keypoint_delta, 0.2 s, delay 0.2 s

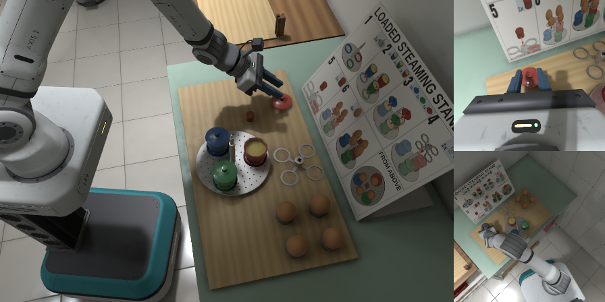R 110 702 626, 78 62 -7, -9 0 -100, 30. Camera 770, -3 85 52, 100 4 0

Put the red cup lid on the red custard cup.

R509520498500500503501500502
